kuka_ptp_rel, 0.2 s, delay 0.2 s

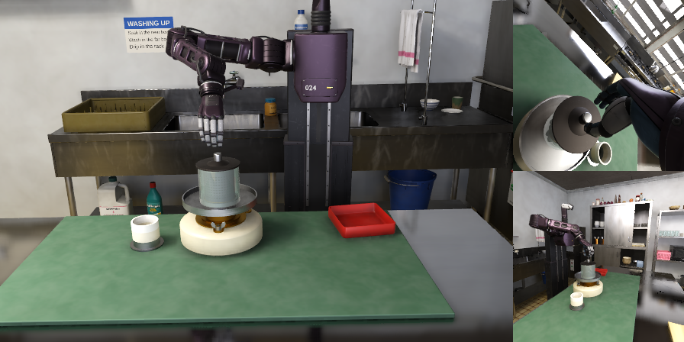R joints 115 64 -122 106 75 -47 40, 532 -265 288, 0 0 -100, 99 17 0, 37, tips 13 14 105, 18 64 106, 3 64 105, -10 64 102, -23 66 92. Torso joints 751. Base. Camera 1684 -24 601, -94 -12 -32, -12 99 -2

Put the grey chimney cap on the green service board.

PTP_REL {A1 -2.68, A2 -0.50, A3 -0.36, A4 -0.48, A5 -2.52, A6 1.53, A7 1.48}
GRIP(35.7)
